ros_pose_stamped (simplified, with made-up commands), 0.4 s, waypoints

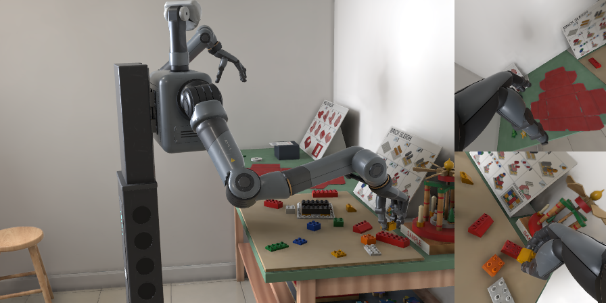R 570 -437 78, 1 -1 -100, 96 29 1, 25, tips 17 25 123, 25 67 124, 6 66 125, -13 41 58. L 363 486 447, 0 0 -100, -100 0 0, 96, tips 17 13 122, 29 -106 123, 6 -107 125, -18 -107 121. Base. Camera -284 -1769 629, 26 94 -21, 96 -27 -3
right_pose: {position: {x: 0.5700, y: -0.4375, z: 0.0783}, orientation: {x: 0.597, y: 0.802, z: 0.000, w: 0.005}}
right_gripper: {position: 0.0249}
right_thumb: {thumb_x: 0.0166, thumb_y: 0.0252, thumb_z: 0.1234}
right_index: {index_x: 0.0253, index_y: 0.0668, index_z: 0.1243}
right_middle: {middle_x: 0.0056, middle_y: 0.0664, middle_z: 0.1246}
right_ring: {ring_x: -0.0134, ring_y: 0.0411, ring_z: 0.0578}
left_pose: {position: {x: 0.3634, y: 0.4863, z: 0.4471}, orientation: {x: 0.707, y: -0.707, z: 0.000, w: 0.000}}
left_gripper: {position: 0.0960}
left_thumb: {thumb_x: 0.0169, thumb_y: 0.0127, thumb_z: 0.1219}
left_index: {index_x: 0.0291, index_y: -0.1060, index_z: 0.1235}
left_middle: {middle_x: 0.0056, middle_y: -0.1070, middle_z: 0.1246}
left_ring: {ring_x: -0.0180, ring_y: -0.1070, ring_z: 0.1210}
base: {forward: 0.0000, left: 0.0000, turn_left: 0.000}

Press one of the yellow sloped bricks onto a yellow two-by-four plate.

right_pose: {position: {x: 0.5605, y: -0.3847, z: 0.0790}, orientation: {x: 0.465, y: 0.885, z: 0.001, w: 0.003}}
right_gripper: {position: 0.0103}
right_thumb: {thumb_x: 0.0219, thumb_y: 0.0655, thumb_z: 0.1054}
right_index: {index_x: 0.0233, index_y: 0.0474, index_z: 0.1175}
right_middle: {middle_x: 0.0056, middle_y: 0.0447, middle_z: 0.1149}
right_ring: {ring_x: -0.0133, ring_y: 0.0415, ring_z: 0.0574}
left_pose: {position: {x: 0.3632, y: 0.4864, z: 0.4472}, orientation: {x: 0.707, y: -0.707, z: 0.000, w: 0.000}}
base: {forward: 0.0001, left: 0.0000, turn_left: 0.001}
